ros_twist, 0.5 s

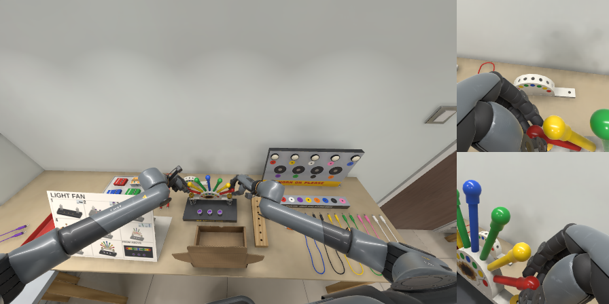R 539 -106 157, 11 51 -85, 98 11 19, 12, tips 17 33 123, 25 62 125, 6 61 124, -13 40 63. L 582 112 158, -11 -52 -85, -90 -31 30, 12, tips 17 -33 123, 25 -61 125, 6 -61 123, -13 -40 63. Base. Camera 132 -14 776, 73 -13 -67, -17 -99 0

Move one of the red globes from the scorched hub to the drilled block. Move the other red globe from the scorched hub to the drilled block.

right_twist: {linear: {x: -0.006, y: -0.031, z: 0.016}, angular: {x: 0.00, y: 0.00, z: 0.00}}
right_gripper: {position: 0.000}
right_thumb: {thumb_x: -0.006, thumb_y: -0.035, thumb_z: 0.027}
right_index: {index_x: 0.002, index_y: 0.018, index_z: 0.011}
right_middle: {middle_x: 0.000, middle_y: 0.017, middle_z: 0.011}
right_ring: {ring_x: 0.000, ring_y: 0.001, ring_z: -0.008}
left_twist: {linear: {x: 0.000, y: 0.054, z: 0.048}, angular: {x: 0.01, y: -0.01, z: -0.04}}
left_gripper: {position: 0.000}
left_thumb: {thumb_x: -0.004, thumb_y: 0.017, thumb_z: 0.015}
left_index: {index_x: 0.002, index_y: -0.008, index_z: 0.005}
left_middle: {middle_x: 0.000, middle_y: -0.007, middle_z: 0.006}
left_ring: {ring_x: 0.000, ring_y: -0.001, ring_z: -0.008}
cmd_vel: {linear: {x: 0.000, y: 0.000}, angular: {z: 0.000}}
